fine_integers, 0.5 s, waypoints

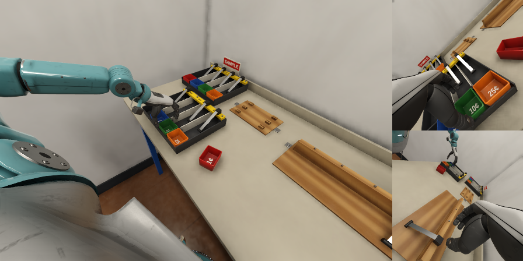R 566 -353 157, 0 0 -100, 29 96 0, 32, tips 15 23 124, 21 70 125, 4 71 125. L 431 403 83, 1 0 -100, -95 30 -1, 69, tips 16 -5 124, 21 -88 125, 4 -89 126. Base. Camera 140 47 486, 56 40 -72, 58 -81 0
56587,-35318,15731,-4671,-31037,14,3204,1504,2326,12394,2100,7004,12519,384,7054,12542,43114,40280,8265,-18488,25270,-27,6895,1556,-463,12436,2118,-8807,12537,367,-8909,12553,0,0,0

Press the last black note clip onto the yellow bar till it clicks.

56404,-35358,10751,-4673,-31045,2,3207,1498,2390,12385,2097,7010,12516,457,7038,12537,42185,39981,17556,-18480,25290,-27,6901,1564,-475,12439,2113,-8753,12536,364,-8885,12551,0,0,0
